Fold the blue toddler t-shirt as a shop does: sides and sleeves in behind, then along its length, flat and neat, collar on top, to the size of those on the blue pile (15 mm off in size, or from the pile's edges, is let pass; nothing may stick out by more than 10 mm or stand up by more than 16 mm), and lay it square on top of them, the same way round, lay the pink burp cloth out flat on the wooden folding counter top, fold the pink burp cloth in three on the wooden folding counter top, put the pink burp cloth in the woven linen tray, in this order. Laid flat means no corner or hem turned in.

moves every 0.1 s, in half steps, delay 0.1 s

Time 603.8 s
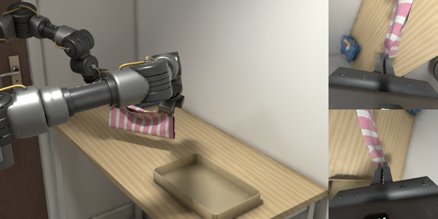C523 R506669630500581559534445576004e492600529 L451669655535582544466555424004e377590651

hold
hold
hold
R500500500
hold
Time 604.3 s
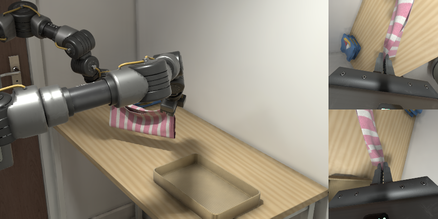C523 R506669630499581559533445576004e492600530 L451669655535582545467556424004e378589651

L500500500
hold
hold
hold
hold
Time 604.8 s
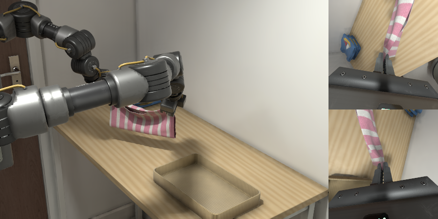C523 R506669630499581559534445576004e492600530 L451669655535582545467556424004e378589651

B500500499
B503500491
B508500478
R504502498 L504500498 B514500462
R508504496 B519499449
B523499438
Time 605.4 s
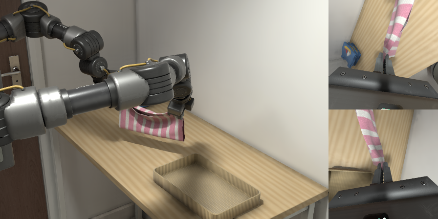C523 R516668621504581559539445574004e494600524 L464668649539582542461556427004e387589651

L505502496 B525498432
R500498497 B527498427
B527498427
B527498429
B525498434
